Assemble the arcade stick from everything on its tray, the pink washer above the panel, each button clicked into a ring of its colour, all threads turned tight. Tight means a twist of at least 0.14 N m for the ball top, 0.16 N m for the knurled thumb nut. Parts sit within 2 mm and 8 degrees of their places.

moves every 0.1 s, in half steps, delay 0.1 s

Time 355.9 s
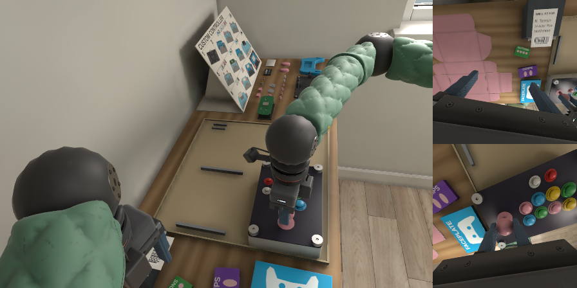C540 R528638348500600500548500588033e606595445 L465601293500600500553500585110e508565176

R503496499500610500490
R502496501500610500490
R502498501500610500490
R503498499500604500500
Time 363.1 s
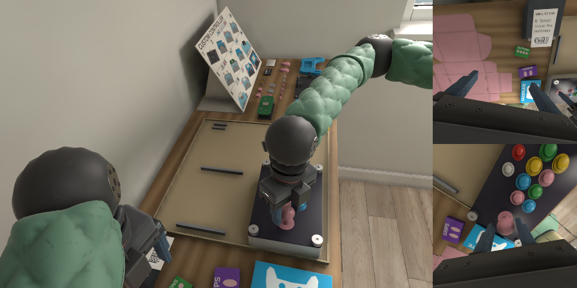C540 R527638347500600500578500563045e606596445 L465601293500600500553500585110e508564176

R503498499499414502500
R502498501500458500500
hold
hold
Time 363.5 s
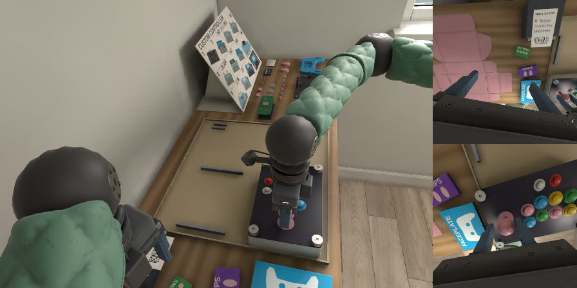C540 R527637347500600500529500596045e606595445 L465601293500600500553500585110e508564176

R503498499500522500460e495498497
R503498499500546500460
R503496499500574500460
R503496499500596500490
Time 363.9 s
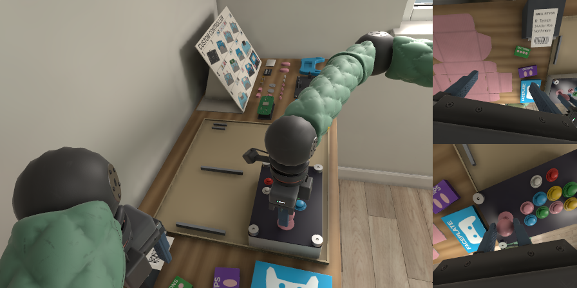C540 R527638347500600500544500590033e606594445 L465601293500600500553500585110e508565176

R503496499500606500490
R503498499502606501490
R503498499502610501500
R502498501499608502500
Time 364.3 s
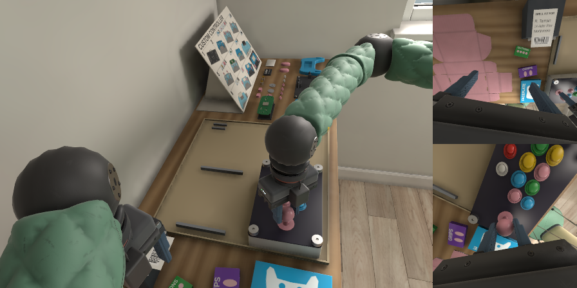C540 R527638347500600500594500535035e606595445 L465601293500600500553500585110e508565176

R502498501499588502500
R502496501500546500500
hold
hold
